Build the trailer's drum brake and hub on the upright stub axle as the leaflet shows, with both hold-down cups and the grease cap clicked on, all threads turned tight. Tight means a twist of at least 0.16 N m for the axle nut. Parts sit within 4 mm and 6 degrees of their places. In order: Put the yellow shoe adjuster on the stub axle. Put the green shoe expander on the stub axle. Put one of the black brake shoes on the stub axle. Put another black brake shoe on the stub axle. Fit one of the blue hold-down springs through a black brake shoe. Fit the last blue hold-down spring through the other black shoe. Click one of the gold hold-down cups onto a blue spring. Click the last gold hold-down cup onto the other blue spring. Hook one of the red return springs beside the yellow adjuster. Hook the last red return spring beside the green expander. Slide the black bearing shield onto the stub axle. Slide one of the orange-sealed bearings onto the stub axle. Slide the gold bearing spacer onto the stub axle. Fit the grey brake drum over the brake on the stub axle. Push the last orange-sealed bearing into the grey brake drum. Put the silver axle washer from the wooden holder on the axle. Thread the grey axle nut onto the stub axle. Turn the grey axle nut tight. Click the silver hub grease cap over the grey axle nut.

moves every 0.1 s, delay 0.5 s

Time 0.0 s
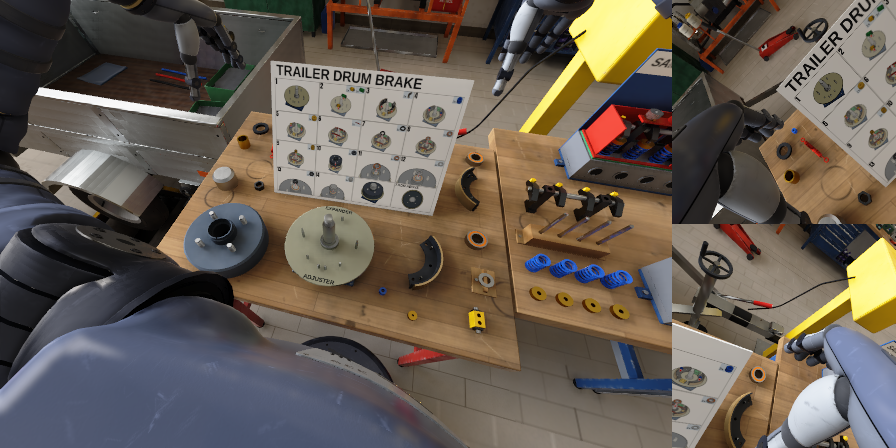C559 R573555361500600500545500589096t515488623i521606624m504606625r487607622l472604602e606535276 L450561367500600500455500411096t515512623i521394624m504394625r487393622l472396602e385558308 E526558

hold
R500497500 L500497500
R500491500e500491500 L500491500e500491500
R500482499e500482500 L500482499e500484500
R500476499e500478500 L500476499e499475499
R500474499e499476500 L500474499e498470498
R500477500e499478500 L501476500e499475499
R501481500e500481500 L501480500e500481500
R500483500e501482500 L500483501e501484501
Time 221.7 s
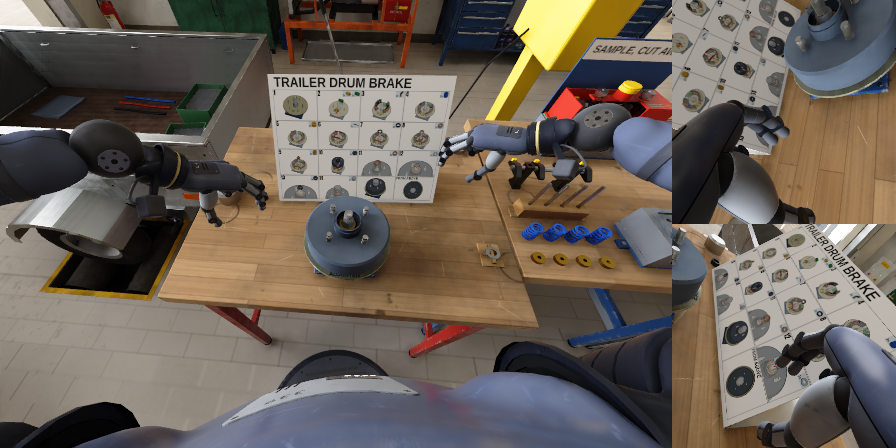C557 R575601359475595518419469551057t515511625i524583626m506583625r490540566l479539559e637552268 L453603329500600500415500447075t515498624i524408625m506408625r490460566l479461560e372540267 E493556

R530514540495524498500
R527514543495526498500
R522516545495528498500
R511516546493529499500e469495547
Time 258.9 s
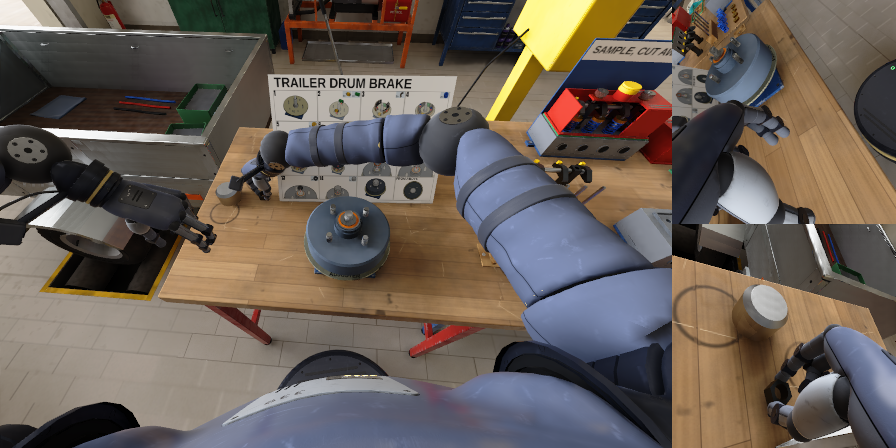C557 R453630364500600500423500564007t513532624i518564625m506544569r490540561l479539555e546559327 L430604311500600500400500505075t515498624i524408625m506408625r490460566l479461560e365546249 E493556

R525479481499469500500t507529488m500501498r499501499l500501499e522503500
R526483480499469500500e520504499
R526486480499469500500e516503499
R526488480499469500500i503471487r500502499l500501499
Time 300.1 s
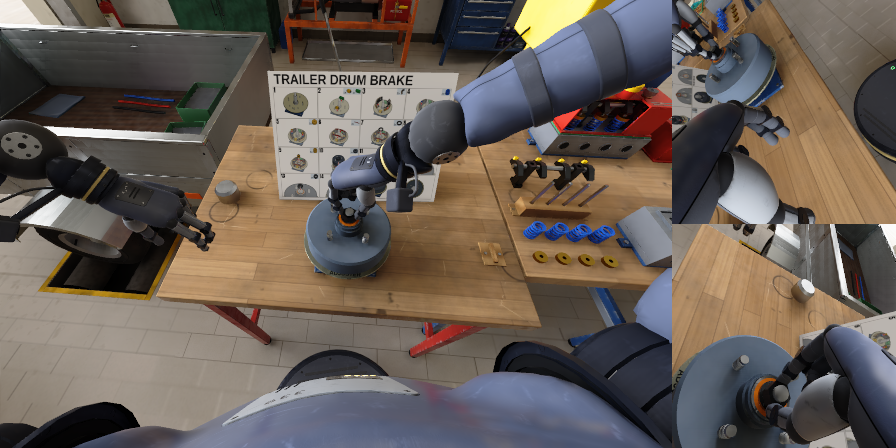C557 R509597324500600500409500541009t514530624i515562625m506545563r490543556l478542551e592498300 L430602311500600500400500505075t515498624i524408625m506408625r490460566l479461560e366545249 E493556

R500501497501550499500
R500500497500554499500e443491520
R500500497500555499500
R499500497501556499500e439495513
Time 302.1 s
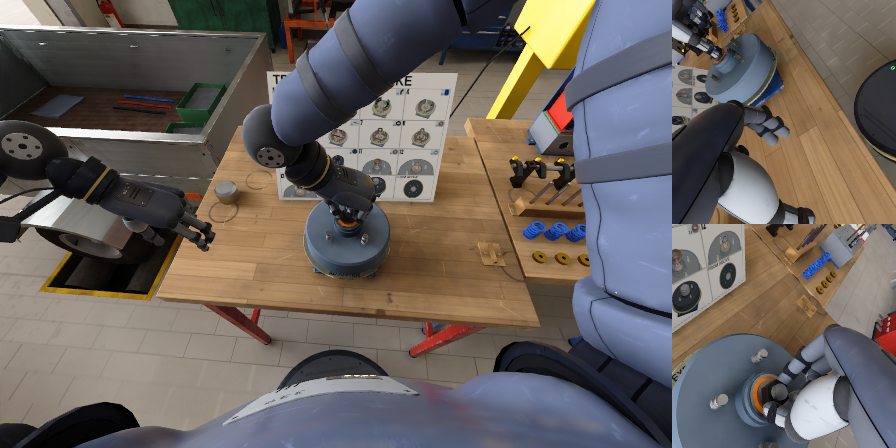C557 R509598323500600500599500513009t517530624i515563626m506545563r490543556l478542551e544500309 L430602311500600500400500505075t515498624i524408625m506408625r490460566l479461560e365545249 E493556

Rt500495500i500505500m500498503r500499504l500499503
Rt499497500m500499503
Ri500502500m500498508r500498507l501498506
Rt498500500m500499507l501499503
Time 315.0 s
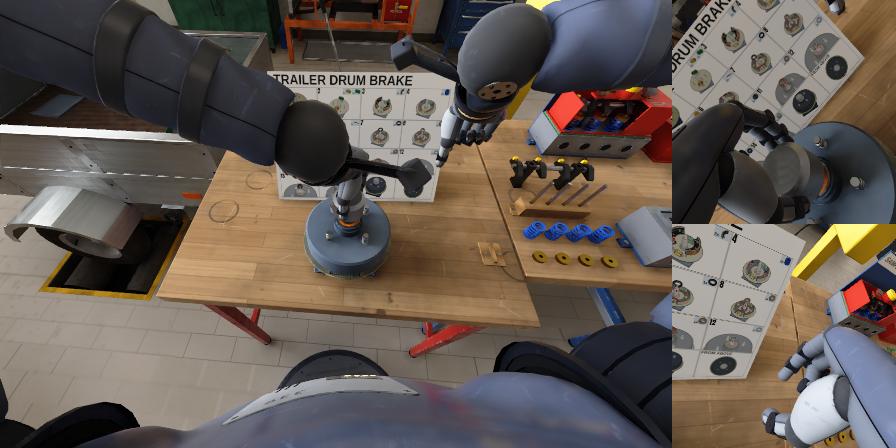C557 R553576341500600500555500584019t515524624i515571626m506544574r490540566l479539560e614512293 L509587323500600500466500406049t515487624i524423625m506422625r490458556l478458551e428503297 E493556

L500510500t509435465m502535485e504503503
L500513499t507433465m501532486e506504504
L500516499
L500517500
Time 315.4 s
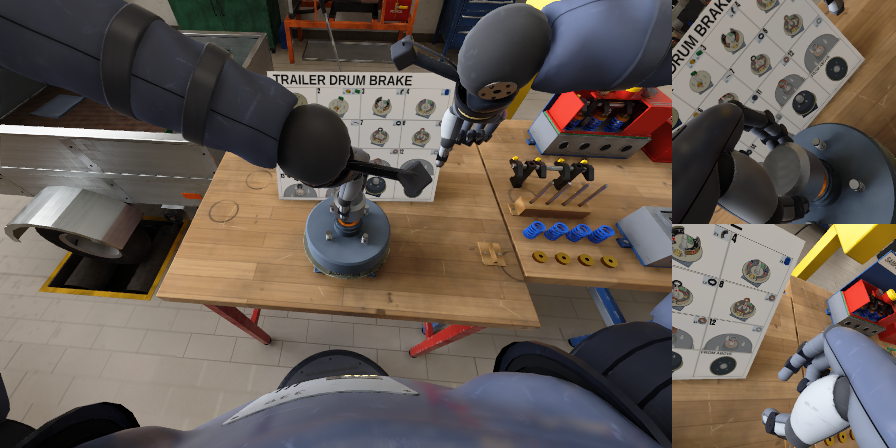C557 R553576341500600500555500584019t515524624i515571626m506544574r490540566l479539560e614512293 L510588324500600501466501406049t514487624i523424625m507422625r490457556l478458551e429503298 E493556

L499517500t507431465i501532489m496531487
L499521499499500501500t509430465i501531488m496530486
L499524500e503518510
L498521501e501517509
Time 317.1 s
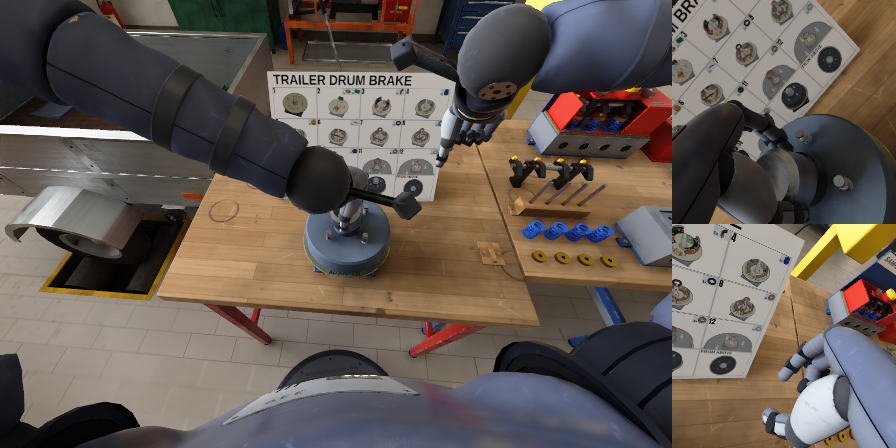C556 R553576341500600500555500584019t515524624i515571626m506544574r490540566l479539560e614512293 L510598324501600502466503406048t512492624i522430624m510427624r490457556l478458551e431511304 E493556

Lt500486499m500508498r499500501
Lt500486499i499503499m500507498r500500502l501501502
Lt500487499r500501502
Li499503500m500507499r500501502l501501502
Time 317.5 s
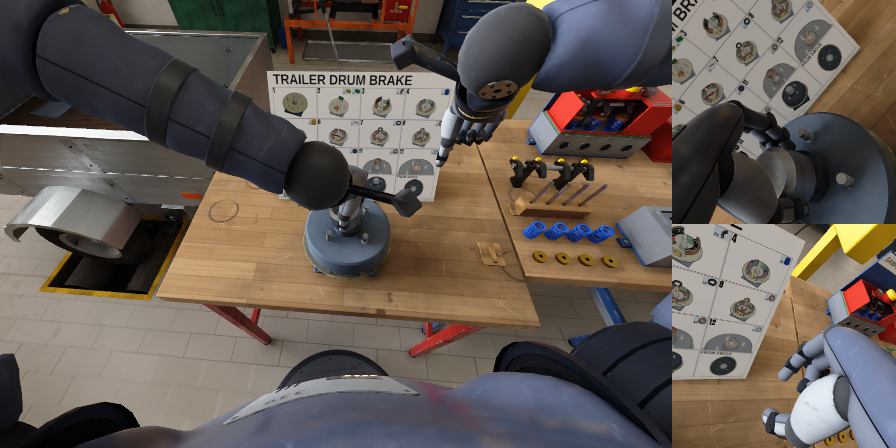C557 R553576341500600500555500584019t515524624i515571626m506544574r490540566l479539560e614512293 L510598324500600501466501406047t514489624i524429625m507424626r490456554l478457549e430510302 E493556

L500500500500500501500t500486499m500509498r500501502l501501502
L502500500500500504500t500484499i499506499m500510498r500500501
L505499500499500507500l501500500
L507499501499500508500r500499499l500499499
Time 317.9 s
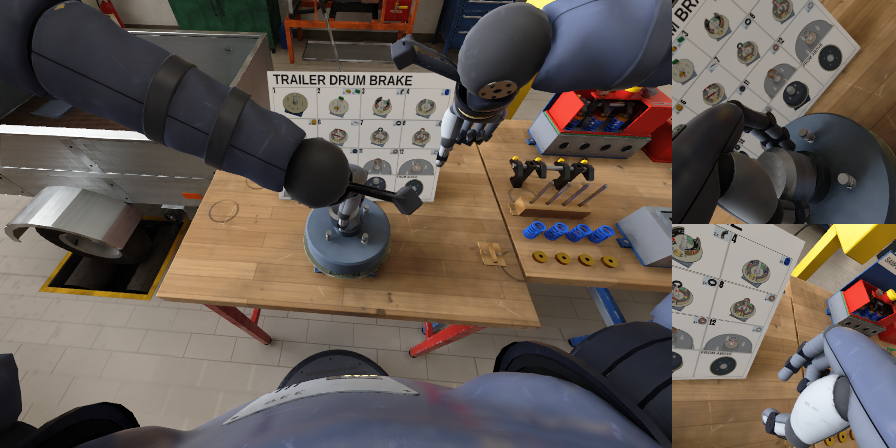C557 R553576341500600500555500584019t515524624i515571626m506544574r490540566l479539560e614512293 L510597324500600501466501406049t513491624i524429625m507424626r490456555l477458550e430510302 E493556

L507499501499500508500e520492498
hold
hold
hold
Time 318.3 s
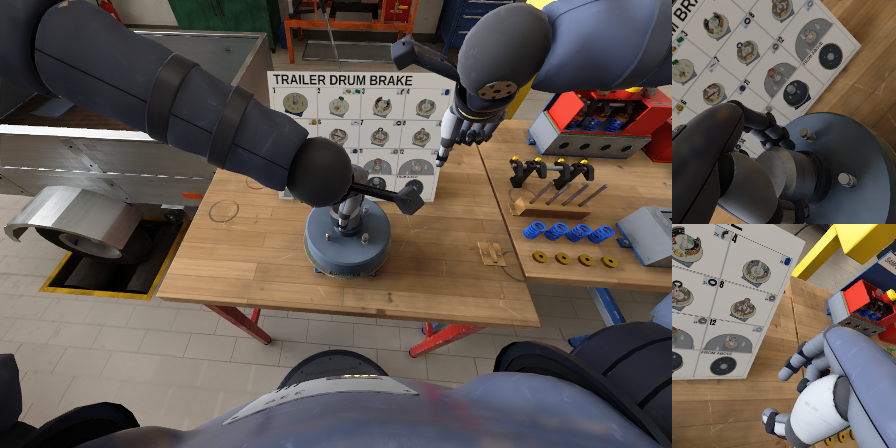C557 R553576341500600500555500584019t515524624i515571626m506544574r490540566l479539560e614512293 L510597324497600501466500406049t513490624i524428625m507423626r490458557l478459552e432509302 E493556

hold
hold
L501503499501500500500
L501506499
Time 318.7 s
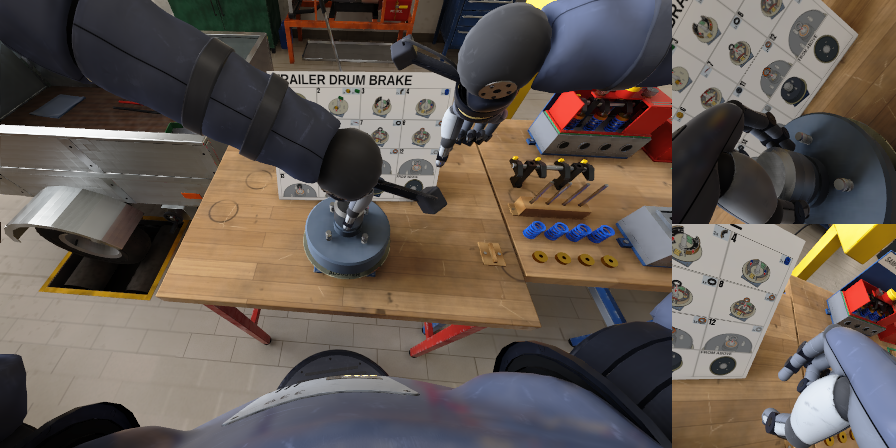C557 R552576341500600500555500584019t515524624i515571626m506544574r490540566l479539560e613512293 L512596324487599499466495406049t513490624i524429625m507424626r490457556l478458551e439506302 E493556

L500507499
L500506500
L500504500
hold
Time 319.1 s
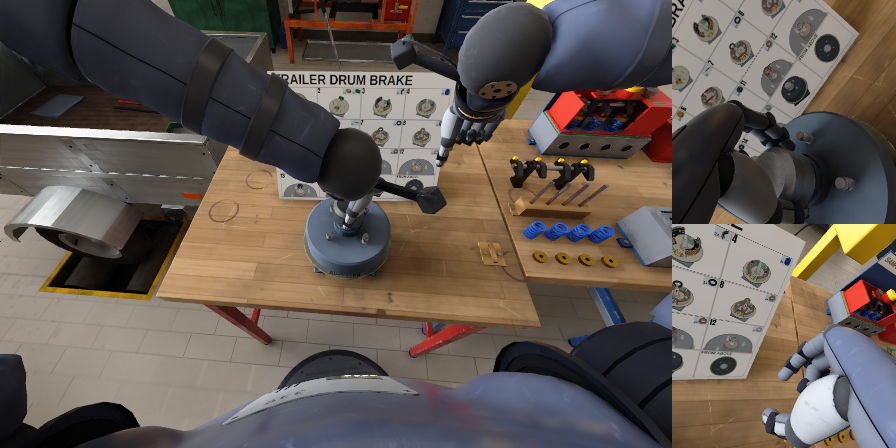C557 R553576341500600500555500584019t515524624i515571626m506544574r490540566l479539560e614512293 L512596324488599499466495406049t513490624i524429625m507424626r490457556l478458551e439506302 E493556

hold
Lt500488499i499504499m500507498
Lt500496500i500501500m500503500
Lt500501500i500499500m500499500
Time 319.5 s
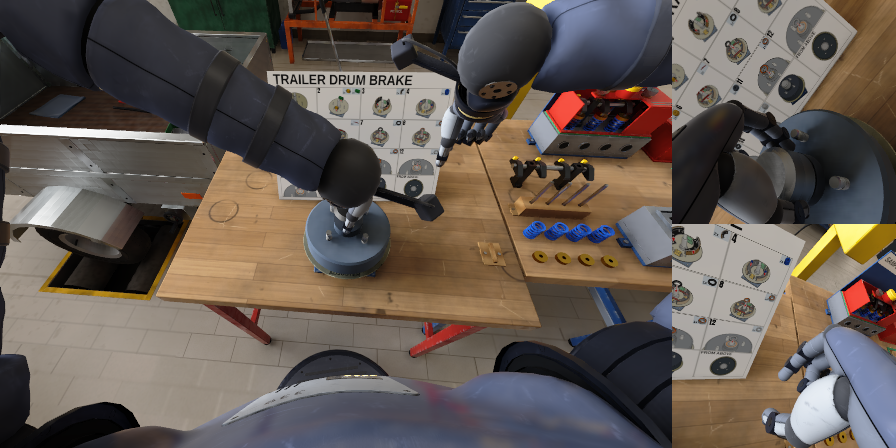C557 R553576341500600500555500584019t515524624i515571626m506544574r490540566l479539560e614512293 L512599324487599500466496406049t513490624i524429625m507424626r490457556l478458551e440508303 E493556

Lt500502500i500498500m500498500
Lt500503500i500497500m500497500
Lt500504500i500496500m500496500
Lt501507500i500487500m500490499r500502503l501502502
Lt502503500m500492499r500501503l500501503
Lt502498500r500502506l500501504
Li500491500m499499500r500501503l500501503
L501499501t501497500i501492500r500500502l501502504
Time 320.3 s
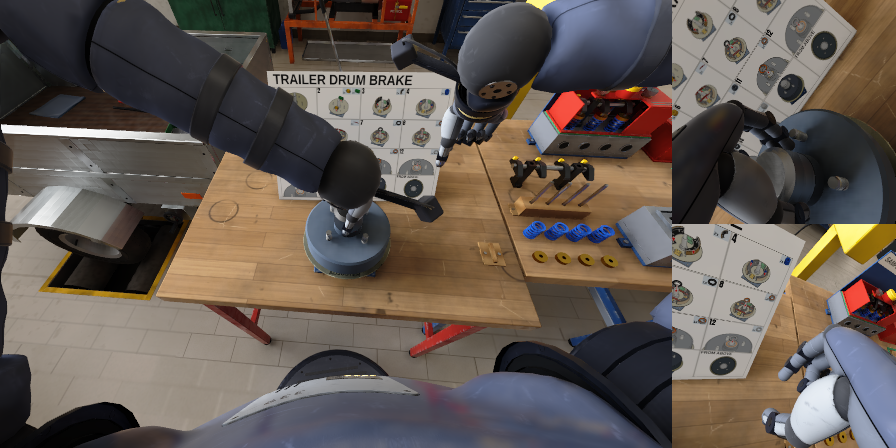C557 R553576341500600500555500584019t515524624i515571626m506544574r490540566l479539560e614512293 L512599324488599500466496406054t512493624i524426625m507421626r490457556l478458551e440508303 E493556

L499494500500500498500r500500502
L496489499500500496500i501497500l501501503
L494486499500500495500i500501500r500500502
L493485499500500494500i500502500r500500502l500500502
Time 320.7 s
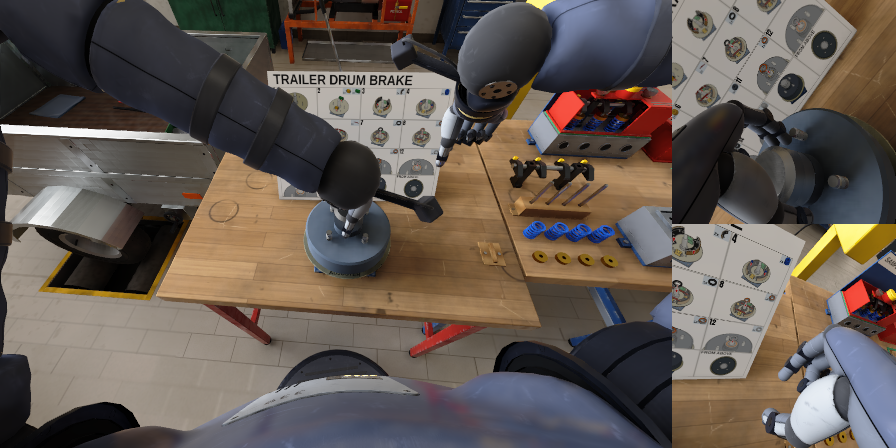C556 R553576341500600500555500584019t515524624i515571626m506544574r490540566l479539560e614512293 L512599324488599500466496406067t514497624i523418625m507412625r490458560l478459554e440508303 E493556

L494486499500500494500i500503500e481494493
L496488499500500495500
L498492500500500497500r500501501
hold
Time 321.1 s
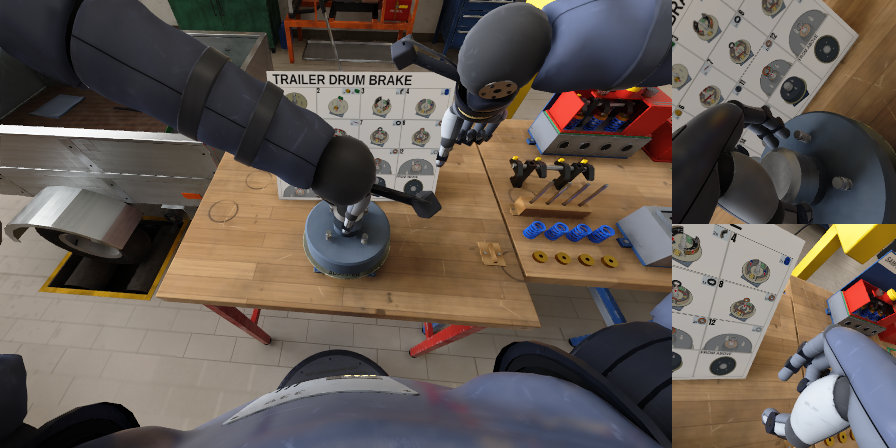C557 R552576341500600500555500584019t515524624i515571626m506544574r490540566l479539560e613512293 L511597323490600500466497406068t515494624i524410625m506412625r490459563l479461558e437507302 E493556

hold
Lt500496500i500505500m500504500
Lt500488500i500513500m500512500
Lt500488500m500512500
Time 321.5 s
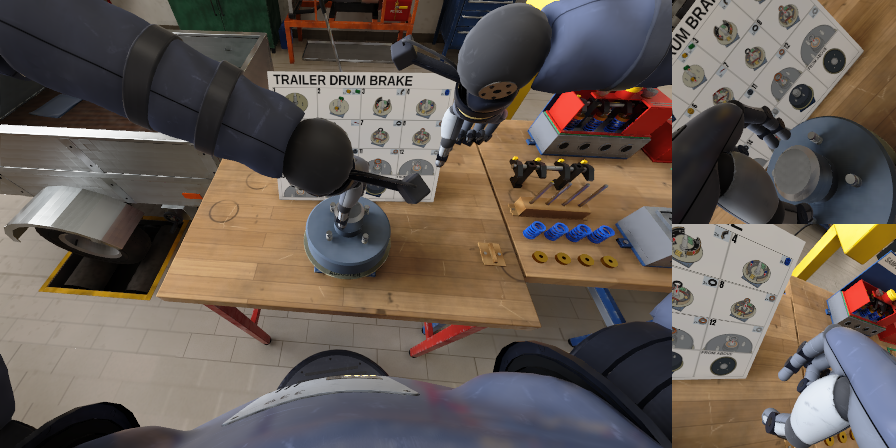C557 R553576341500600500555500584019t515524624i515571626m506544574r490540566l479539560e614512293 L509591323499600500466500406066t515494624i524412625m506412625r490459565l478461560e429505299 E493556

Lt500489500i500512500m500512500
Lt500490500i500512500m500512500
Lt500491500i500510500m500511500
Lt500491500i500505500m500506500
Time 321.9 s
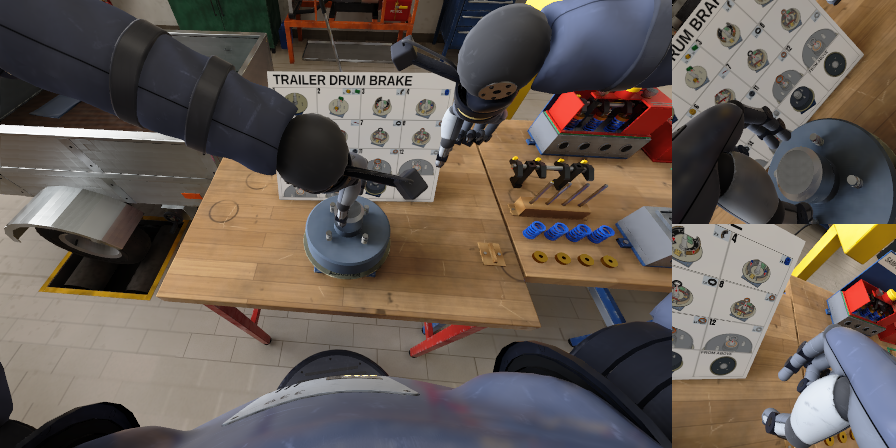C557 R553576341500600500555500584019t515524624i515571626m506544574r490540566l479539560e614512293 L509590323500600500466500406063t515492624i524415625m506414625r490460566l478461560e428505299 E493556

Lt500499500
Lt501495499i499504500m500504499r500500499l500500499
Lt500500499i500501500m500501500r500500501l501500500
Lt500494499i499503499m500503499r500500499l500500499
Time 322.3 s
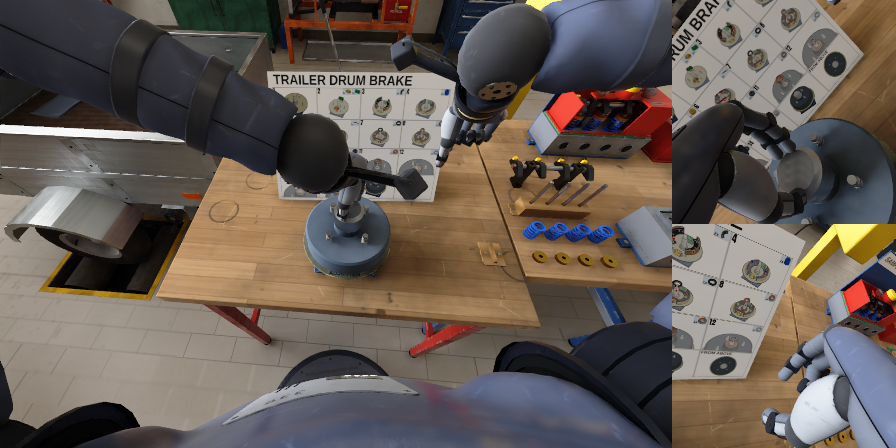C557 R553576341500600500555500584019t515524624i515571626m506544574r490540566l479539560e614512293 L509590323500600500466500406033t515478624i524431625m506430626r490460566l478461560e428505299 E493556

Lt500499501i500499500m500499500r500500501l501500500
Lt500498500i500501500m500501500
L500504500t501494499i500503500m500503499r500500498l500499498
L500508500t500501500i500499500m500499500r500500501l500500501
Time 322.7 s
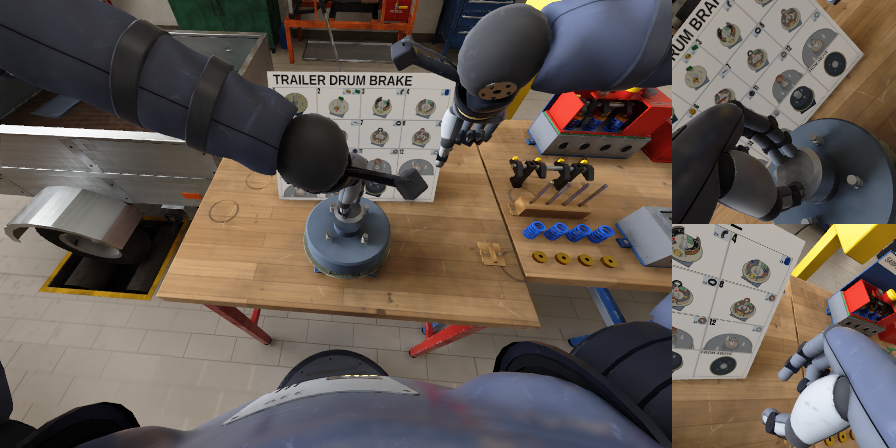C557 R553576341500600500555500584019t515524624i515571626m506544574r490540566l479539560e614512293 L509590323500600500466500406021t515472624i524436625m506436625r490460565l478461559e428505299 E493556

L499511500l500500501
L499515500r500500501
L499518500
L499521500
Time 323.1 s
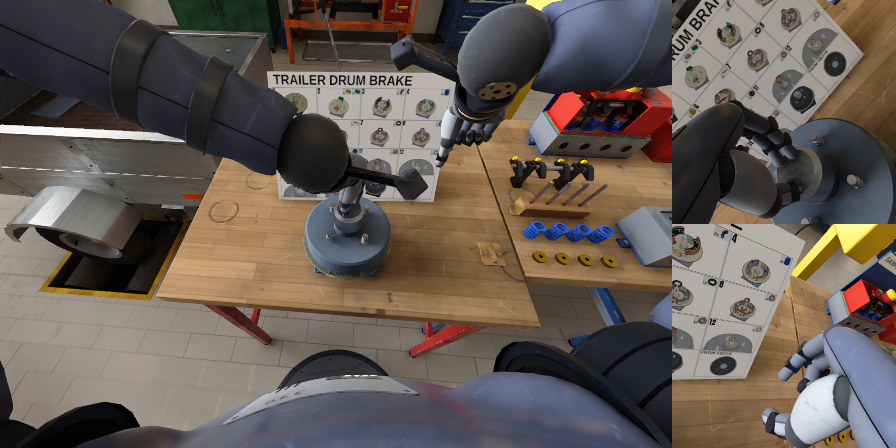C557 R553576341500600500555500584019t515524624i515571626m506544574r490540566l479539560e614512293 L509591323500600500466500406018t515470624i524437625m506437625r490460566l479461559e428505299 E493556

Lt501496500i500501500m500502500r500500499l500500499
Lt501492498i500504499m500504499r500500497l501500497
L499516501t502489498i500505499m500505499
L499510501r500500497
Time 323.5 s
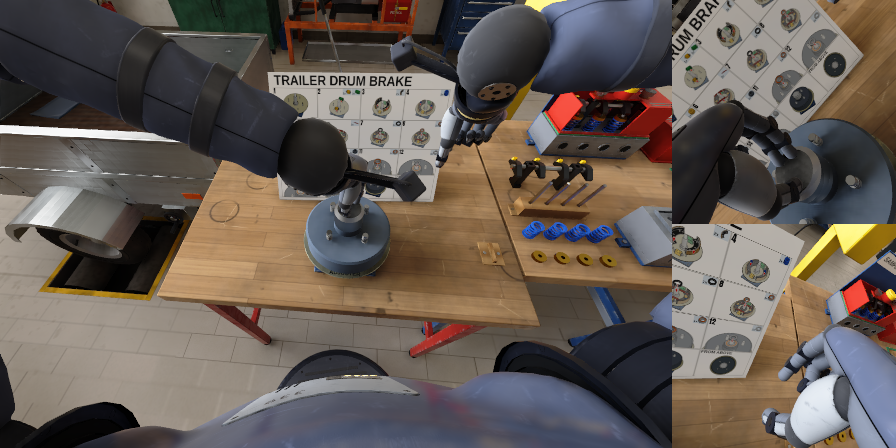C556 R553576341500600500555500584019t515524624i515571626m506544574r490540566l479539560e614513294 L509591324501600501466501406018t515470623i523436625m506436625r490460566l479461560e428507301 E493556

L499504501m500502499r500500497l501500497e502498499
L499500500i499506499e501495497
L499498497t499510503i500497502m500495502r500500502l500500503
Lr500501503l499499504
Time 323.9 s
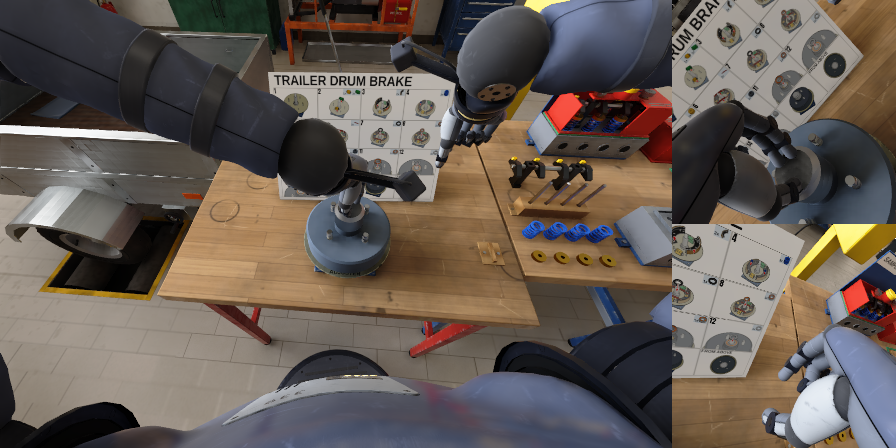C556 R553576341500600500555500584019t515524624i515571626m506544574r490540566l479539560e614513294 L510591324501600501466501406017t514469623i523436625m506438624r490460564l479461558e428507301 E493556

Li501495501r500500502
L500500501r500500502l500500502
hold
Lt500501500
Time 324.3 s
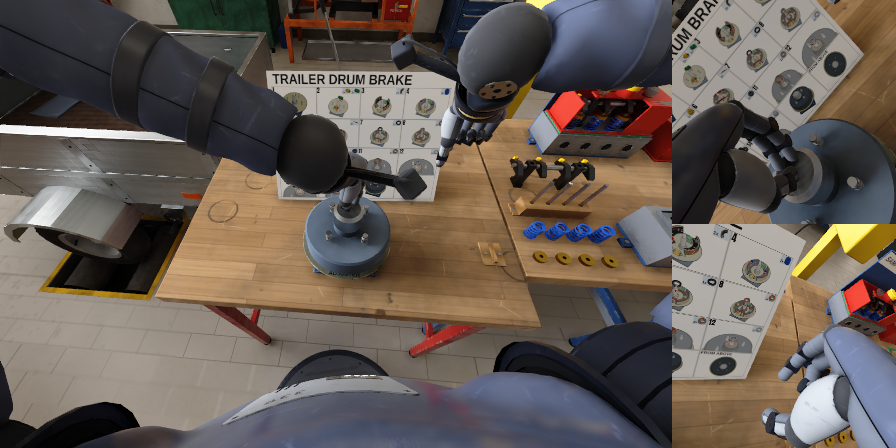C557 R552576341500600500555500584019t515524624i515571626m506544574r490540566l479539560e613512292 L509591323500600500466500406003t516459621i523441624m506441623r490460561l480461555e428505299 E493556

hold
Lt500504500i500497500m500496500
Lt500512500i500489500m500488500
Lt500520500i500481500m500480500
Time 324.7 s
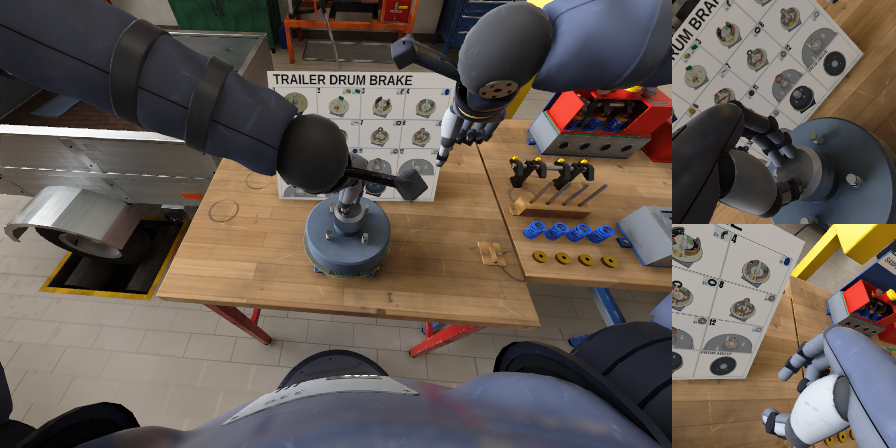C557 R553576341500600500555500584019t515524624i515571626m506544574r490540566l479539560e614512293 L509590323500600500466500406019t515470625i524436625m506436625r491460565l479461560e428505299 E493556

Lt500521500i500480500m500480500
hold
hold
hold
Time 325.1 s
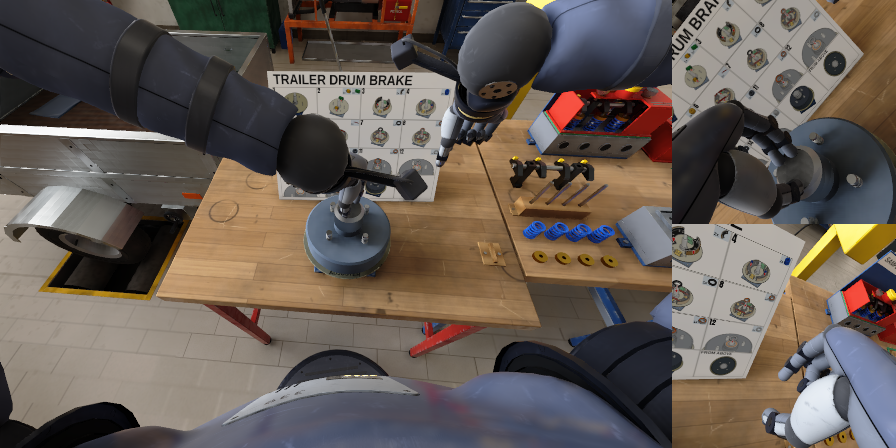C556 R553576341500600500555500584019t515524624i515571626m506544574r490540566l479539560e614512293 L509590323500600500466500406023t515472625i524434625m506434625r491460565l479461560e428505299 E493556

hold
Lm500499500
L500503500
L500507500
